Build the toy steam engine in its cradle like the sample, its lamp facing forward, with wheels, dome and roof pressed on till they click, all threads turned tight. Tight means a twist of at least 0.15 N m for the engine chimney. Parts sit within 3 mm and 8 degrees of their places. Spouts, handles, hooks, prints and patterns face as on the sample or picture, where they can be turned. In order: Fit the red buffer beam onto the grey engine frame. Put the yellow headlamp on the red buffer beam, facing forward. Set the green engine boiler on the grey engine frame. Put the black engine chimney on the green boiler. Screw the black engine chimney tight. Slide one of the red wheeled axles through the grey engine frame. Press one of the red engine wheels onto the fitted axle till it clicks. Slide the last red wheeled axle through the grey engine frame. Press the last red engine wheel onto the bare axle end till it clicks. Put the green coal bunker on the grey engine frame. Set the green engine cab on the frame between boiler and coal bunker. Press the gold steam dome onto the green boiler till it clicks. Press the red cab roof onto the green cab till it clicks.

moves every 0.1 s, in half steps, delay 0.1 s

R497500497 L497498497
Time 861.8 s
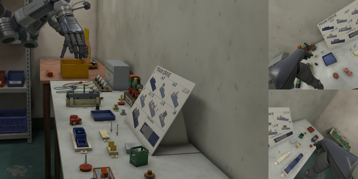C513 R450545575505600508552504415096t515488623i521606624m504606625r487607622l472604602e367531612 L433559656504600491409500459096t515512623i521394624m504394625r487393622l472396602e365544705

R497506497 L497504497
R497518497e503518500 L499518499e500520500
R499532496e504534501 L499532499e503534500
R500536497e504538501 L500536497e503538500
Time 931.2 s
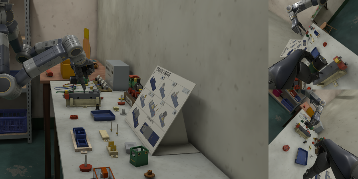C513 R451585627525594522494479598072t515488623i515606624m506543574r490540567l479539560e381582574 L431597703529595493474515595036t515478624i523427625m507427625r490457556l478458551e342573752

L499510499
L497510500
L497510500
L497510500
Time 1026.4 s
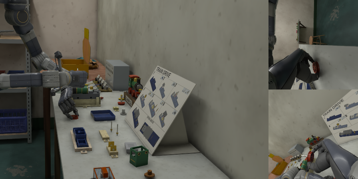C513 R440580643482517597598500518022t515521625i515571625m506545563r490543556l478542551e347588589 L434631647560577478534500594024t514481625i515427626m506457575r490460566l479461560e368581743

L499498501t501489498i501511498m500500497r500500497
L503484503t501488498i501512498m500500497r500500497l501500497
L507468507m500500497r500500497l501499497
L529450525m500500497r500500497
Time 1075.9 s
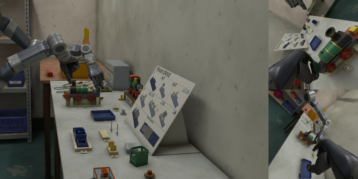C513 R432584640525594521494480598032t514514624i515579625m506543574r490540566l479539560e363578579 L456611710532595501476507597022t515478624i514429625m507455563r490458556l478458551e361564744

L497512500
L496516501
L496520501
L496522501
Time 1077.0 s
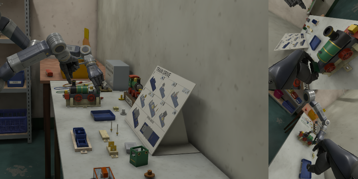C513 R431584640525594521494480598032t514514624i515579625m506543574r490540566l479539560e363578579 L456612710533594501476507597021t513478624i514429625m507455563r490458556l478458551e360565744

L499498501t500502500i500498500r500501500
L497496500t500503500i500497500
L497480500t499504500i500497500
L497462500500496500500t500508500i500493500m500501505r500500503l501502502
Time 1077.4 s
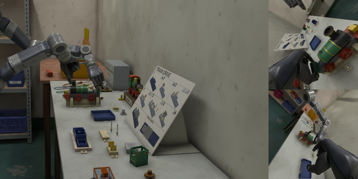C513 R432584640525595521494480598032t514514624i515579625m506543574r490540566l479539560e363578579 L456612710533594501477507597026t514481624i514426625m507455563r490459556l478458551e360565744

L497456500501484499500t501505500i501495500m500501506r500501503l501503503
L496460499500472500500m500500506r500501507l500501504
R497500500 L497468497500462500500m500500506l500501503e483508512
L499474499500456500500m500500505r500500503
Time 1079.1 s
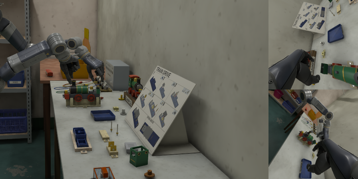C513 R432584639525594521494480598032t514514624i515579625m506543574r490540566l479539560e363578579 L456598710525594522419508559034t514487624i515420625m507457574r490460566l479461559e354570744

B506481492
B508474489
B509468487
B511463485
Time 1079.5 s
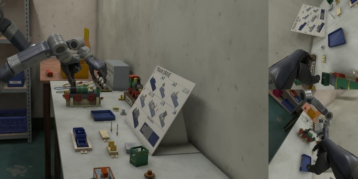C513 R436584630525595520496480598032t514514624i515579625m506543574r490540566l479539560e365578571 L462598699525595521421508561034t514487624i515420625m507457574r490460566l479461559e361570736

B513458482
B514452480
B515448478
B516444476
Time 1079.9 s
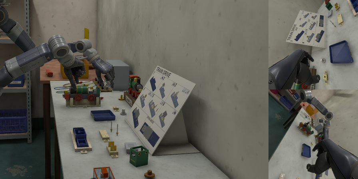C513 R444584606527594519501480598032t514514624i515579625m506543574r490540566l479539560e371578551 L473598674526594520424508565034t514487624i515420625m507457574r490460566l479461559e375570716

B518440475
B519438474
L494496497 B519436473
B518434472
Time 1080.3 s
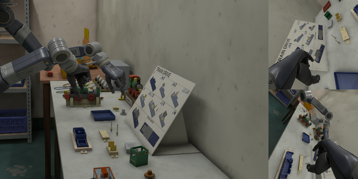C513 R454584572528595517509480598032t514514624i515579625m506543574r490540566l479539560e376578523 L489598638528595517429508570034t514487624i515420625m507457574r490460566l479461559e393570687

B519433471
B519433471
B519434472
B519435473
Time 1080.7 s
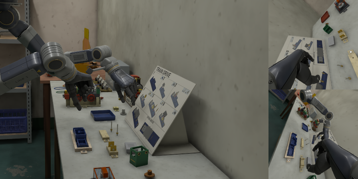C513 R461584532529594515518479596032t514514624i515579625m506543574r490540566l479539560e379578490 L502598594529594515436507576034t514487624i515420625m507457574r490460566l479461559e411570652

B519436473
B518438474
B517441475
B517444476
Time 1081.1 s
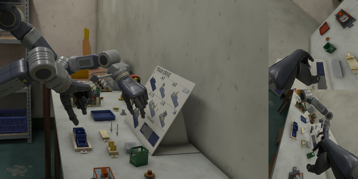C513 R465584493530594512526479594032t514514624i515579625m506543574r490540566l479539560e380578459 L511598552530594513443507581034t514487624i515420625m507457574r490460566l479461559e425570618

B516448478
B514453480
B512458482
B511464485
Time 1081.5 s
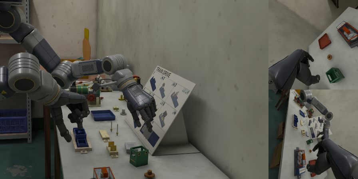C513 R466584461531594510532479592032t514514624i515579625m506543574r490540566l479539560e379578433 L516598517531594511448507585034t514487624i515420625m507457574r490460566l479461559e435570588

B509469487
B507475489
B506481492
B504488495
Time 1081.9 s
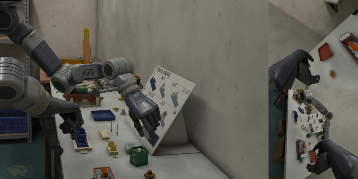C513 R465584442532594509536479591032t514514624i515579625m506543574r490540566l479539560e377578418 L517598496531594509452507587034t514487624i515420625m507457574r490460566l479461559e440570570

B502495498
hold
hold
hold
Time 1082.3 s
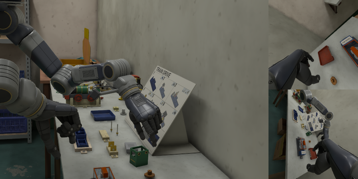C513 R465584438532594509537479591032t514514624i515579625m506543574r490540566l479539560e377578414 L517598491532594509453507588034t514487624i515420625m507457574r490460566l479461559e441570566

hold
hold
hold
hold
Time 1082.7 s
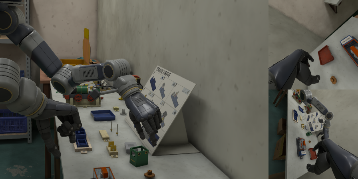C513 R465584438532594508537480591032t514514624i515579625m506543574r490540566l479539560e377578414 L517598491532594509453507588034t514487624i515420625m507457574r490460566l479461559e441570566

hold
L496502510500492500500t501505500i500494500
L496504518500480500500
L494508533500464500500
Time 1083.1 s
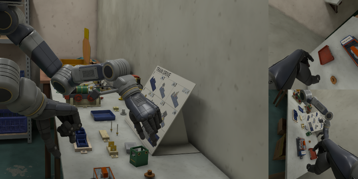C513 R465584438532594508537480591032t514514624i515579625m506543574r490540566l479539560e377578414 L517598491532594509452507587034t514487624i515420625m507457574r490460566l479461559e440571566

L494510544500450500500
L492510551499440499500
L491510553499436499500
L492512551500432500500
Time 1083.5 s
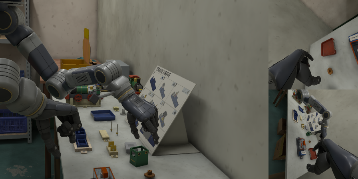C513 R465584438532594508537480591032t514514624i515579625m506543574r490540566l479539560e377578414 L516600501526595519423508564041t515492624i515414625m507457574r490460566l479461559e435576565

L494512550500432500500
L495514551500432500500
L494516550500432500500
L495516548501432499500e519486474
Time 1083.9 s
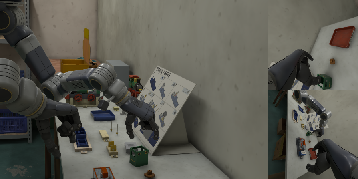C513 R465584438532594508537480591032t514514624i515579625m506543574r490540566l479539560e377578414 L515604513513595529402508517041t515492624i515414625m507457574r490460566l479461559e433577561

L495520545501432499500e524480473
L497524541500436500500
L495528534500442500500
L496524521500458500500
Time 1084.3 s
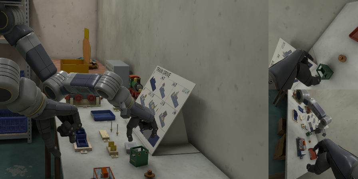C513 R465584438532594508537480591032t514514624i515579625m506543574r490540566l479539560e377578414 L514608521500595532404509472041t515492624i515414625m507457574r490460566l479461559e436574555

L497518511500474500500
L497510506500488500500
hold
hold
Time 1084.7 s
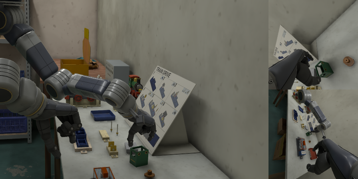C513 R465584438532594508537480591032t514514624i515579625m506543574r490540566l479539560e377578414 L513613526490595530416509446041t515492624i515414625m507457574r490460566l479461559e438572550

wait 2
Lt500501500i500499500m499500501
Lt500505501i502494501m499499512
Lt500512501i505489501m498485535
Lt500516499i506484499m499463546
Lt500514498i506489499m501443536
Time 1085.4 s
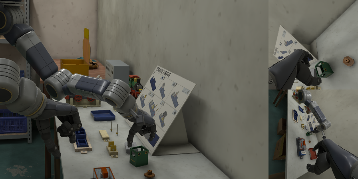C513 R465584438532594508537479591032t514514624i515579625m506543574r490540566l479539560e377578414 L513613525490595530416509447047t515495625i516410626m506457582r490460566l479461559e439572550

Lt500509498i504492498m502453516
Lm502472502
Lm500489500
Lm500496500
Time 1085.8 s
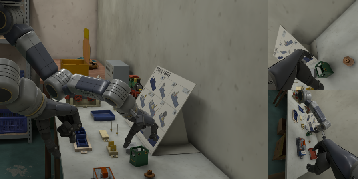C513 R465584438532594508537480591032t514514624i515579625m506543574r490540566l479539560e377578414 L513613525490595530416509447096t515511623i523396625m506400626r490460566l479461559e439572551

hold
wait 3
L499504501t500491502i501502500m500504500
L499512501t500483502i501509500m500512500
L499522501
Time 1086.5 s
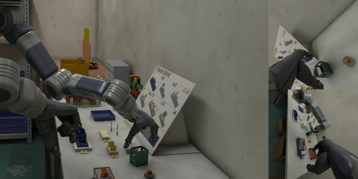C513 R465584438532594508537480591032t514514624i515579625m506543574r490540566l479539560e377578414 L513614525491595530416509447094t515508624i523402627m506396625r490460566l479461559e438572550

L499530501t500489500i500505499m500511500
L499534501t500498500i500507499m500510500
L499536501t499497500i500502500m500505500
L499534501i500503500m500504500
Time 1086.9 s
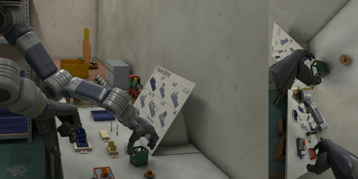C513 R465584438532594508537480591032t514514624i515579625m506543574r490540566l479539560e377578414 L514621525490595530416509447069t515495625i524411626m506411626r490460566l479461559e438572550

L497530503t500499500i500499500m500501500
L497522503t501489500i499505500m500506499r500500498l500500499
L499514501t500501500i500499500m500501500r500500499l501500500
Lt501488499i500506500m500507499r500500498l500500499
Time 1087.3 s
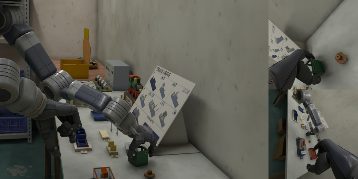C513 R465584438532594508537480591032t514514624i515579625m506543574r490540566l479539560e377578414 L514627525490595530416509447059t515489625i523413626m506416625r490460565l478461559e437573549

Lt500504499i500501499m500498500r500500501l500500501
L499498501
Li500498500
Lt500495500i500505500m500505500
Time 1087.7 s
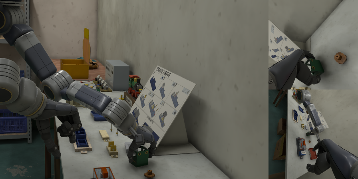C513 R465584438532594508537479591032t514514624i515579625m506543574r490540566l479539560e377578414 L514627525490595530416509447061t515490624i523415625m506415625r490460566l478461560e437573548

Lt500487500i500513500m500512500
Lm500512500
Lt500498500i500501500m500501500
Lt501488498i500503499m500503499r500500498l501500498
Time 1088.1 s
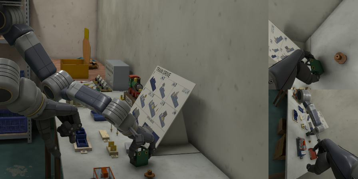C513 R465584438532594508537479591032t514514624i515579625m506543574r490540566l479539560e377578414 L514627525490595530416509447045t515484625i524424625m506423625r490460566l478461560e437573548

Lt502477495i499508498m500508497r500500497
L499496501t502472493i499513498m500512496l501500497
L499482501500502500500t502475494m499512497r500500497
L497462503500506500500t502473493i499516498m499515497r500500497l501500497
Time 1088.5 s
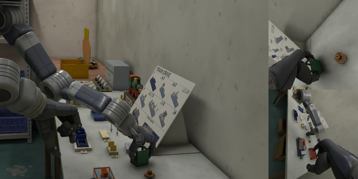C513 R465584438532594508537480591032t514514624i515579625m506543574r490540566l479539560e377578414 L514627525490595530416509447043t516481624i524423625m507423625r490460563l479461557e437573548

L496438501500520500500r500500497
L496416501500536500500i499515497r500500497l500499498
L494402503500548500500t502472492m500513496r500500497l500500498e488514550
L494398503500556500500e491510550
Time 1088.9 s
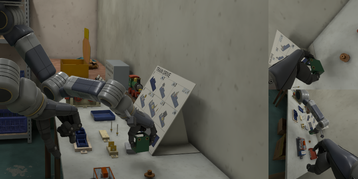C513 R465584438532594509537479591032t514514624i515579625m506543574r490540566l479539560e377578414 L513611525497595532407509465043t516482624i524424625m506424625r490460560l479460554e435575554

L496410501500558500500t502471492r500499498l500499498e491506544
L496430501500554500500
L496464501500540500500
L499492501500524500500r499499499l500499499
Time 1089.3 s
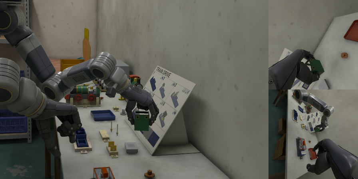C513 R465584438532594508537479591032t514514624i515579625m506543574r490540566l479539560e377578414 L513595525509595530400509501043t516482624i524424625m506424625r490459558l479460552e433577564

L499502501500512500500
hold
Lr500499499
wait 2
B499504501
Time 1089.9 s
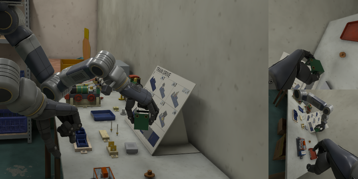C513 R465584438532594508537480591032t514514624i515579625m506543574r490540566l479539560e377578414 L513594525512595529401509513043t516482624i524424625m506424625r490458556l478459551e431578566

B498510504
B496517507
B495523510
B493530513
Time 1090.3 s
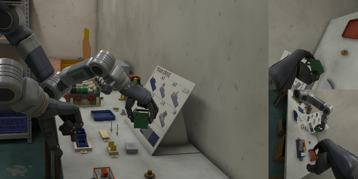C513 R466584443532594509536479591032t514514624i515579625m506543574r490540566l479539560e378578419 L513594530512595530401509512043t516482624i524424625m506424625r490458556l478459551e430578571

B491536515
B490541517
B489546519
B488551522
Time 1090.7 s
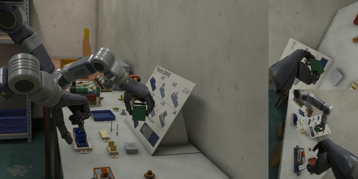C513 R468584464531594510532479593032t514514624i515579625m506543574r490540566l479539560e381578436 L511594554511595530401509507043t516482624i524424625m506424625r490458556l478459551e426578590

B486555524
B485559525
B485563526
B484565528
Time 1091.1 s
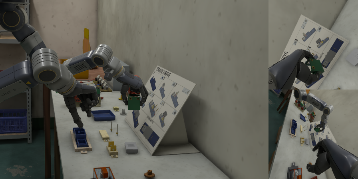C513 R469584497530595513525479595032t514514624i515579625m506543574r490540566l479539560e384578462 L506594590508595531400509500043t516482624i524424625m506424625r490458556l478459551e418578620

B483566529
B483568529
B483569529
B482568529
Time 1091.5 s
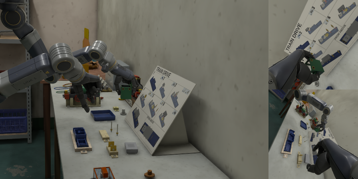C513 R467584538529594515516480596032t514514624i515579625m506543574r490540566l479539560e386578495 L496594633506595531401509491043t516482624i524424625m506424625r490458556l478459551e406578655

B483567529
B484566528
B484564527
B484561526
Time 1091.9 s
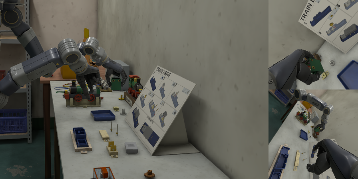C513 R462584579528594518508480598032t514514624i515579625m506543574r490540566l479539560e385578529 L481594676503595532402509483043t516482624i524424625m506424625r490458556l478459551e390578690

B486558525
B487554523
B488550520
B489545519
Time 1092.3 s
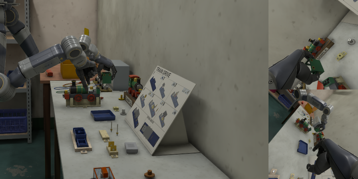C513 R454584612526594520500479598032t514514624i515579625m506543574r490540566l479539560e381578557 L466594711500595532404509475043t516482624i524424625m506424625r490458556l478459551e374578719

B491539517
B492533514
B494527511
B495520509
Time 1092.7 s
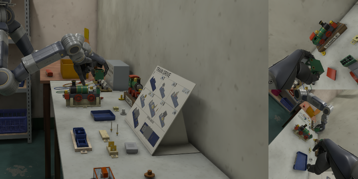C513 R447584637525595521495480598032t514514624i515579625m506543574r490540566l479539560e378578577 L454595737499595531405509470043t516482624i524424625m506424625r490458556l478459551e362578738

B497513506
B498507503
hold
hold
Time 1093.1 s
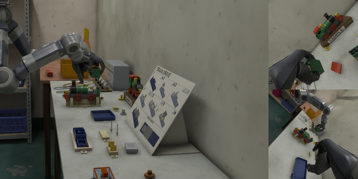C513 R444584645525594521493480598032t514514624i515579625m506543574r490540566l479539560e376578584 L449594744498595531406509468043t516482624i524424625m506424625r490458556l478459551e357578744

hold
hold
hold
hold
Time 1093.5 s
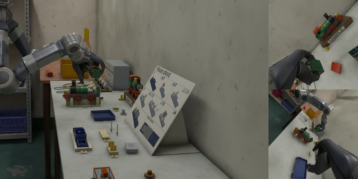C513 R445584644525594522493479598032t514514624i515579625m506543574r490540566l479539560e376578584 L449594744498595532406509468043t516482624i524424625m506424625r490458556l478459551e357578744

hold
hold
hold
L496498490500510500500
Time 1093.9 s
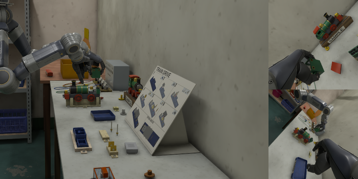C513 R444584645525594522493480598032t514514624i515579625m506543574r490540566l479539560e376578584 L449594744498595532406509468043t516482624i524424625m506424625r490458556l478459551e357578744

L495498479500522500500
L495496465500538500500
L495494451500552500500
L493492444500562500500
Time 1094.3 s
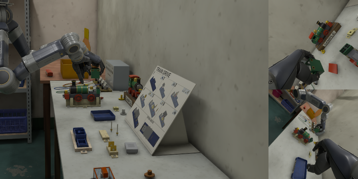C513 R444584645525594522493480598032t514514624i515579625m506543574r490540566l479539560e376578584 L449594738505595532401508490043t516482624i524424625m506424625r490458556l478459551e355580745

L493492444499566499500
L492494445499566499500
L493494446500566500500
L493494449500568500500e505486527
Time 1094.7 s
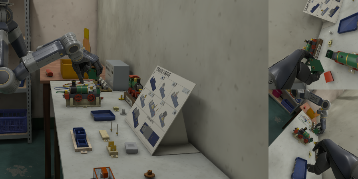C513 R444584645525594522493479598032t514514624i515579625m506543574r490540566l479539560e376578584 L448593725520595525408509539043t516482624i524424625m506424625r490458556l478459551e350581746

L493496452500568500500
L496502455499566501500
L495506456499566501500
L496510463500562500500
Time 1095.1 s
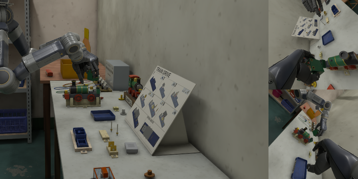C513 R444584645525594522493480598032t514514624i515579625m506543574r490540566l479539560e376578584 L448592713529595513439508579043t516482624i524424625m506424625r490458556l478459551e352578751

L498516470499556499500
L498516482499540499500
L496514493500522500500
L496506499500510500500
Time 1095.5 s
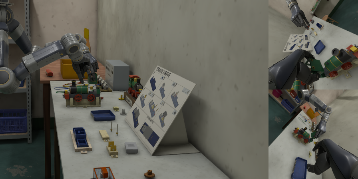C513 R445584645525594522493480598032t514514624i515579625m506543574r490540566l479539560e376578584 L448596707532595501471509595043t516482624i524424625m506424625r490458556l478459551e357574753

hold
hold
L497500500
hold
hold
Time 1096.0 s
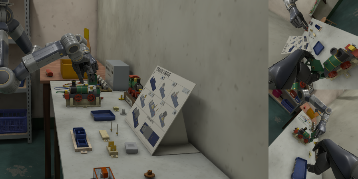C513 R444584645525594522493480598032t514514624i515579625m506543574r490540566l479539560e376578584 L447597707532595500474509596043t516482624i524424625m506424625r490458556l478459551e357574753

L497504503501500499500t503466490i498517497m499516495r500499500
L497510503504500499500t503465489i498517496
L496518501m499517494
L497524500
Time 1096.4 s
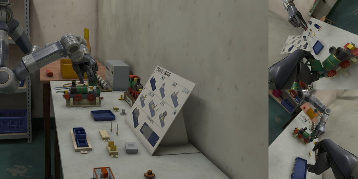C513 R444584645525594522493480598032t514514624i515579625m506543574r490540566l479539560e376578584 L447598708533594502474507596043t516482624i523424625m506424625r490457556l478459551e357574753

L497528500
L497528500m500516495
L497520500
L497512500
